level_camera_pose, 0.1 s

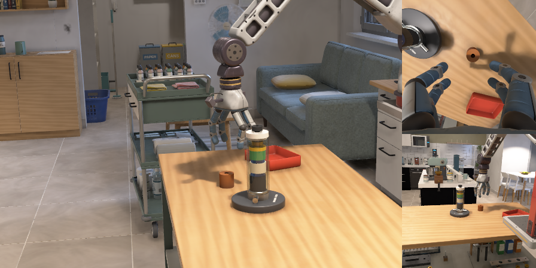R 73 439 1768, 1 100 0, -68 1 73, 77, tips 18 -47 147, 18 46 147, -18 46 147, -18 -46 147. Camera 572, -1 23 97, 100 3 0
R518610692501600500432501573077t500500500i500500500m500500500r500500500

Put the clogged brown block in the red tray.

R517621695500600500421500562077r500501500
